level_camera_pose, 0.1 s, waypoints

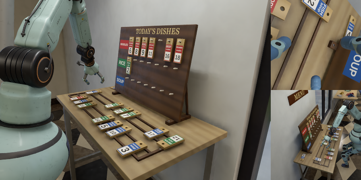R -262 293 1200, 3 79 61, 80 -39 46, 83, tips 0 -50 147, 43 24 146, -43 25 146. Base. Camera 1201, 0 29 96, 100 -1 0
R435573550503579561580461546083t500500500i500500500m500500500 B500500500

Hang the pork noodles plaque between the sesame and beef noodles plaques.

R417581548488593536581489558084
